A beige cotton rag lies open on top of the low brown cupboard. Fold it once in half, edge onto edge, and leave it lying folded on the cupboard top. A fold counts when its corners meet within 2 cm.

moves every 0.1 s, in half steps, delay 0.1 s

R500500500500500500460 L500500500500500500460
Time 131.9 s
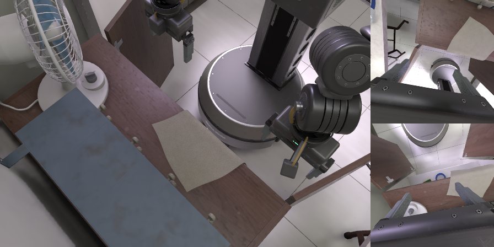C567 R488667373500600500570500428110e490569436 L551665299500600500430500572110e610586318

R500500500500528500460 L494504500499500502460
R500500500500570500460 L485508499497502503460
R500500500500596500500 L475516500496504507460
R499500502500604500500e460522499 L465522499493508508460
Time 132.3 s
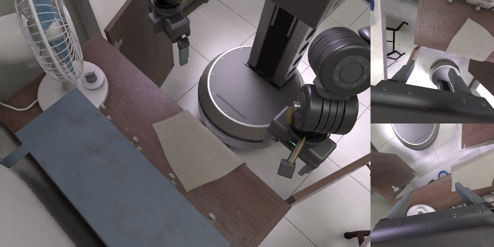C567 R489667373500600500542500409110e488570436 L549666299498600499431500572077e609586318

R499500502500604500500 L460526499492508510460
R498500499500606500460 L456526498492508512463
R500500500500606500460 L458526499492508512500
R502500501500604500460 L460526499492508512500e490530484
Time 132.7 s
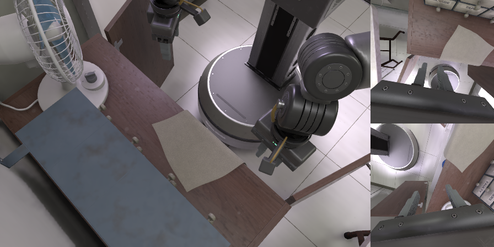C567 R488667373500600500466500406058e481575435 L540672299490599494435499576020e607589316

R500500500500606500467 L458526499492506512500e489534482
R500500500500608500500 L458526499492506512500
R500500500500606500500 L458526499492508510500
R500500500500604500500 L458526499492508510500
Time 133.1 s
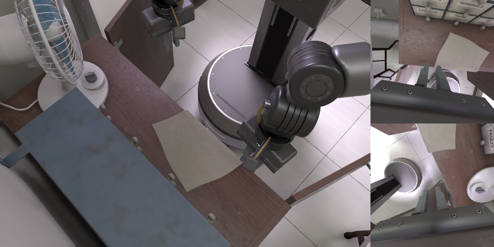C567 R488667373500600500409500458018e476579435 L531677298482598488439498580019e604595313

R498508493496582501500 L458524499492508512500
R494520479491544501500 L458524499492508512500
R492536461484520503500 L458526499492508512500
R488548446475518504500 L456526498492508512500
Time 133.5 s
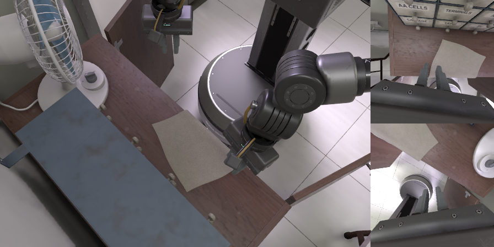C567 R488670370499600495400499506018e472583433 L522683298473595484444498583019e601600311

R487558437471520505500 L456526498492508512500
R484558434468520506500 L458526499492506512500
R484556434468520506500 L460524499492506512500
R486556434468520506500e492546474 L460526499492508510500e480518498
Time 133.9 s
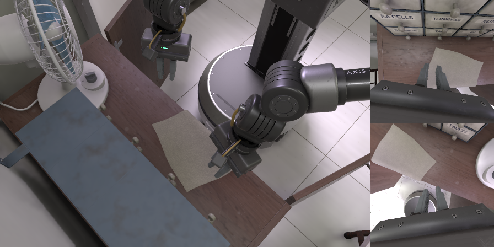C567 R485682357493597476402498520018e468593429 L513689298464591480449499586019e597605309

R487552443473518506500 L462522500492508510500
R488542452477514505500 L468518500493506508500
R490530465482510503500 L477512501496504507500
R494520475487508502500 L485510501496502505500
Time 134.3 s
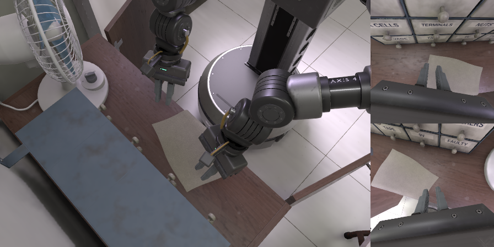C567 R482692345485590460406499533018e467602423 L506693298458588478453500588019e592608309

R496512486 L489504501499502504500
R500506494496502501500
hold
L502500501
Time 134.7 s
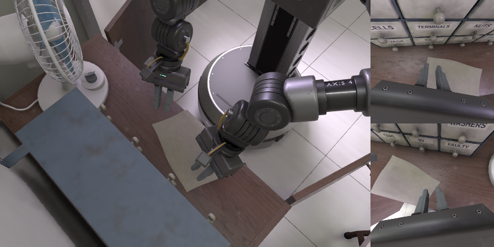C567 R481694343483588456407500536018e467606422 L504694298456587477454500589019e592610309

hold
R497504497 L497506497
R490512492 L492514493
R484524486502498501500 L485524487500498500500
R477532480 L480530483
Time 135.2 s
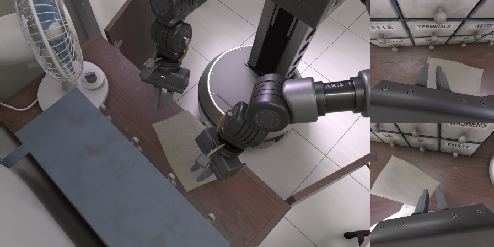C567 R480695342483588456407500536018e466607422 L503696297456587477454500589019e591611308

R475534479500498500500 L478534482500498500500e480536496
R477534480498496499500 L480536483500496500500e480540496
R482536486 L485536487
R488534492 L490532492
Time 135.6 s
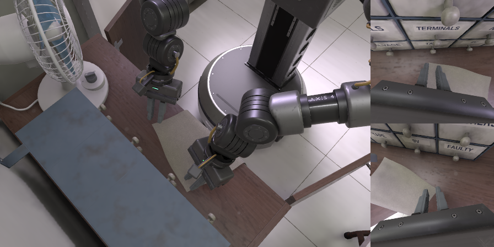C567 R475703337484588456406500534018e466613419 L499703293456587477452500588019e586618308

R497528497 L497526497
R501518498 L500520500
R500514500 L502514501
R500510500 L500510500
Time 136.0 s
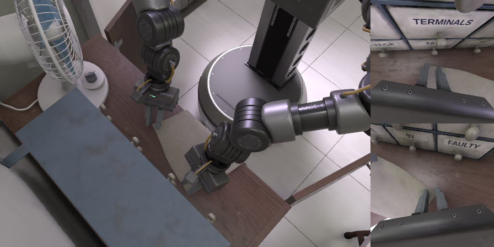C567 R474709336485588456406500533018e465618418 L497709292456587476452500588019e584623307

R500506500 L500506500
hold
hold
R499500502
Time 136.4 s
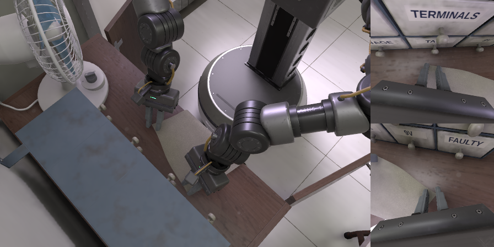C567 R474710336485588456406500533018e465619418 L498710292456587476452500588019e584624307

R499502502 L500502500
R500506500 L500504500
L500504500
hold
hold
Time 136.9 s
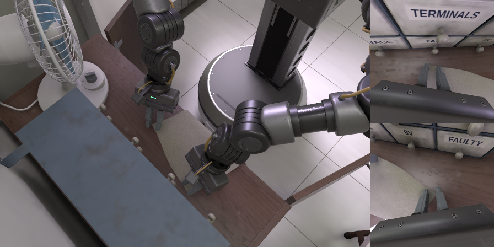C567 R474710336484588455406500533018e465620418 L498710292456587476452500588019e584624307

hold
R502504501502500501497 L499504502500500500497
hold
R504504499 L499504504
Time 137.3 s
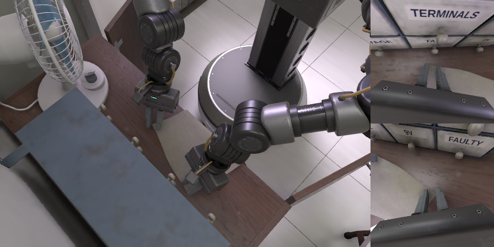C567 R474710336484588456406500533015e465619418 L497710293456586476452500588016e584624307

R504504499500500500497 L499504504499500497497
R505504497 L496504505
R505504497501500498497 L497504503500500500497
L499504504
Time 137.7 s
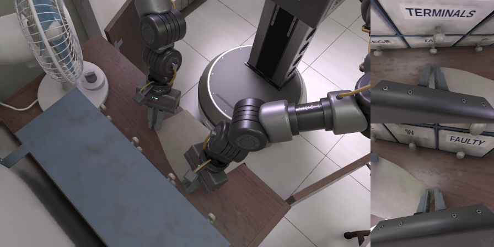C567 R475710336484588455406500533009e466619417 L497710293456587476452500588009e583624308

R504504499500500500497 L499504502500500500497
L499504504
R502504501502500501497 L499504502501500498500
hold
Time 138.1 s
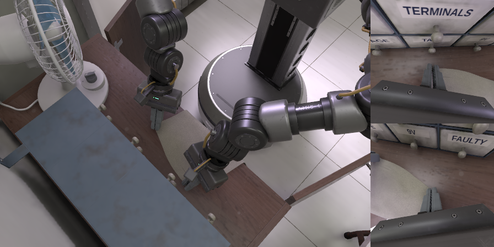C567 R475710336484588455406500534000e466620417 L497710294456586476452500588005e584624308

hold
L500504500500500500496
L500504500500500500497
hold
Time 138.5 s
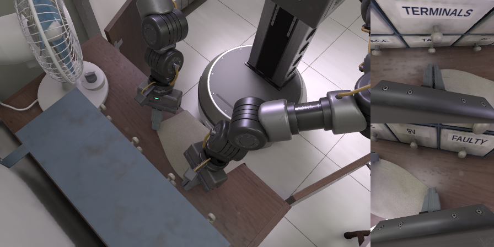C567 R476710336484588456406500534000e466619417 L497710294456586476452500588002e583624308

hold
hold
L500506500501500498508
hold
L500504500500500500508
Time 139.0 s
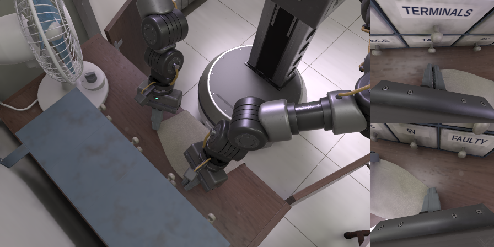C567 R476710336484588456406500534000e466619417 L497710294456586476452500588004e583624308

hold
L500506500500502500508
hold
L500504500501500498500
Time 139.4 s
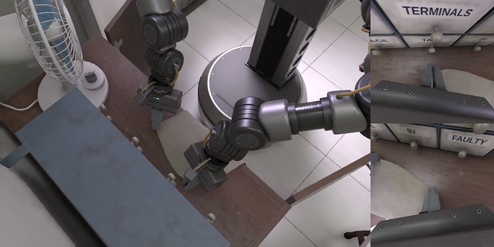C567 R476710336484588456406500534000e466619417 L497710294456586476452500588005e584624307

hold
hold
hold
hold
R498496499501498498518 L500506500500500500504
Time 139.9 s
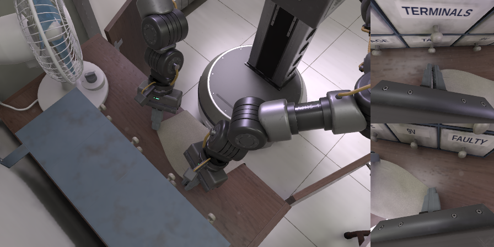C567 R476710336484588456406500534000e466619417 L497710294456587476452500588005e583624308

R497484501
R501470504500500500500
R506462508e504466508
R510466509e504468508
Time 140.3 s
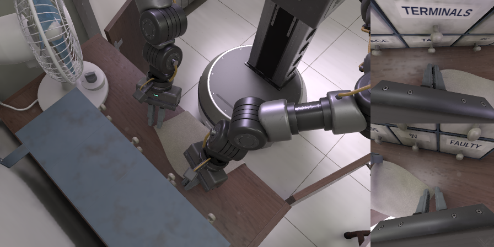C567 R476706337484588456406500533018e466617418 L497710294456586476452500588004e583624308

R511476510e501476509
R510484508
R507488504
hold
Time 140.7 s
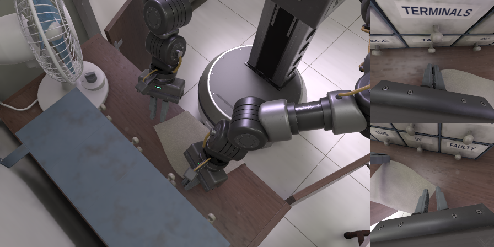C567 R478701338484588456406500533018e466612419 L497710294456586476452500588004e583624308

R502500501
hold
hold
R499502497500508500500
R497504497500518500500
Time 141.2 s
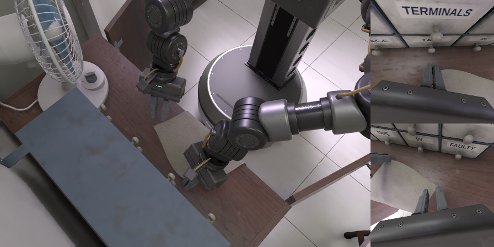C567 R478701339484588456406500534018e466611419 L497710294456586476452500588004e583624308

R495506496500526500500
R493506496500530500500
R493506496500532500500
R494506494500532500500
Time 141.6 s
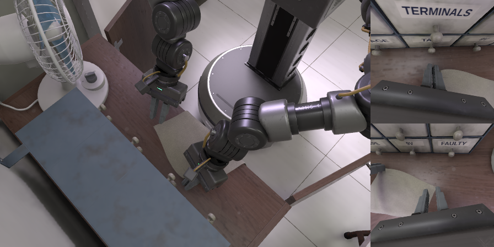C567 R477702338476588460414500552018e470612416 L497710294456586476452500588004e583624308

R494506494500532500500
R495506496500534500500
R495506496500534500500
R493508496499532502500
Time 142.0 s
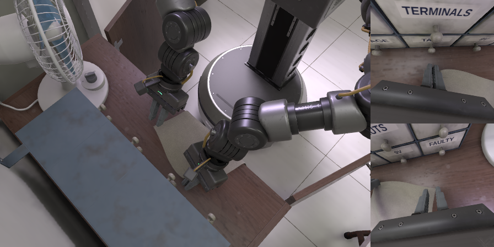C567 R476703337467588467430501571018e476615411 L497710294456586476452500588004e583624308

R492508497499532502500
R494510498500532500500
R497518497500526500500
R497524497502518501500
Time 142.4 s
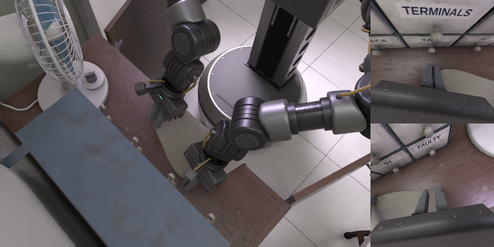C567 R475705337460588475448501586018e482619406 L497710294456586476452500588004e583624308

R498522499
R500518500500502500500
R500516500
R498516499
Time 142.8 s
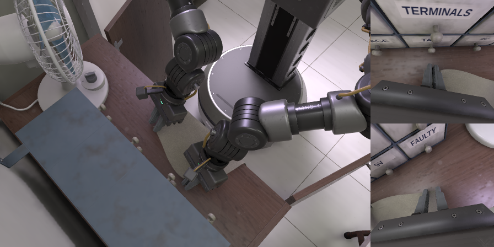C567 R474709336459588478453500588018e485623404 L497710294456586476452500588004e583624308

hold
hold
R500504500
hold
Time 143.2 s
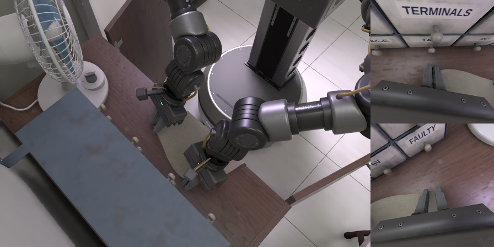C567 R474710336458588478453500588018e485625404 L497710294456586476452500588004e583624308

hold
R501504498500500500497
hold
R501504496
R501504496503500499497
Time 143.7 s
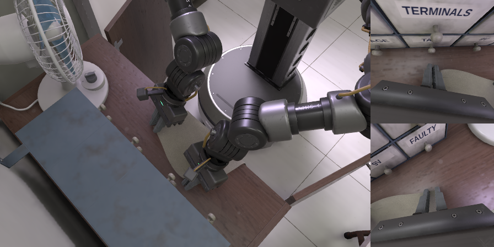C567 R474710336458588477453501588015e485625404 L497710294456586476452500588004e583624308

R504504495
R504504495500500500497
hold
R501504496500500500497
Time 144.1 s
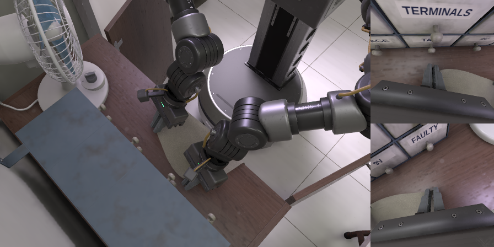C567 R475710335458588478453500589008e487625403 L497710294456586476452500588004e583624308

hold
hold
hold
hold
hold
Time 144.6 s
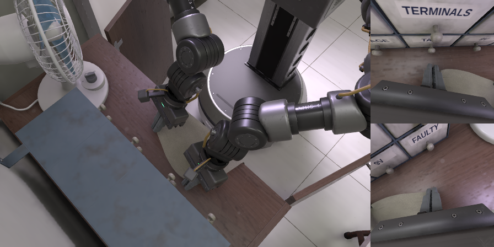C567 R475710335458588478454500589002e487625403 L497710294456586476452500588004e583624308

hold
hold
R500490500500498500497 L502492501
R499474502499496502500 L505476504501498498500
R498456506499494504500e494458513 L510456508500494500500e509466503
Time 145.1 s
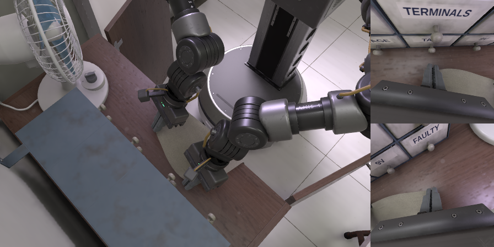C567 R475709335458588477453500588002e487625403 L497709294456587476452500588004e584624308

R501444509496492505504 L515442511499492502500e513458504
R505432510495490509500 L520432515499492502500e522452505
R509428511494488511500 L525428519500490500500
R511424510492488510500 L529426520500488500500
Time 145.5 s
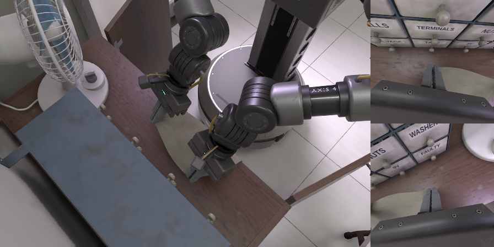C567 R476696337455585472447500585001e485615406 L501697297457586473447500585004e587616308

R513424511492488510500 L531426521500488500500
R514424509492488512500 L529424520499488502500
R513424506492488510500 L526424517497488501500e517446518
R509422505493488508500 L524422516498488499500e513442523
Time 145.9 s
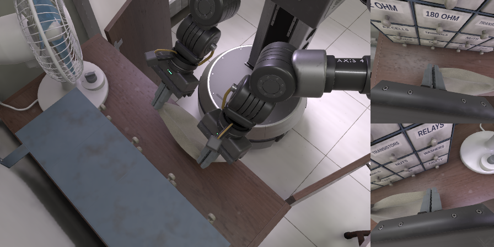C567 R479680338451579463439500580001e484603411 L507680301458585469439500580004e593605310

R505420504493488508500 L520422515500488500500e513446523
R499420497493488508500 L514420509500488500500
R494424487494490506500 L504424499500490500500
R474444470496492505500 L484444480500492500500
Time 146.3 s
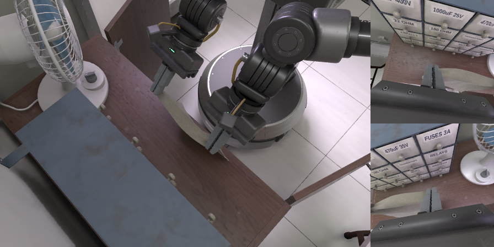C567 R479663338450574455433500574001e485592417 L511663303461585465433500574004e596594315

R456464454497494503500 L463464460498494499500
R449486450 L452486453
R454500455 L456500456
R465502465499500502500 L465504465e470506507
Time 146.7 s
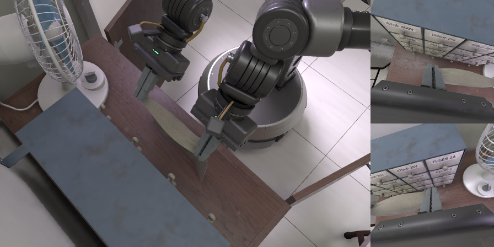C567 R471656330451573452430500572001e484591418 L503657296463585463430500572004e591591318

R475500473 L473500472499500502500
R482500484 L481498481
R487502487 L485500487
R492502493 L492502493
